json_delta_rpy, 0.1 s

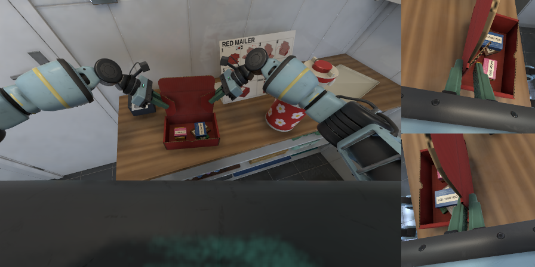R 580 -47 158, -9 70 -71, 99 13 1, 5. L 556 145 158, 9 -69 -71, -99 -13 0, 18. Base. Head 0 57. Camera 154 0 556, 54 0 -84, 0 -100 0

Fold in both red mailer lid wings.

{"right": {"grip": 0.03}, "left": {"position": {"x": -0.2, "y": -0.2, "z": -0.7}, "grip": 0.08}}
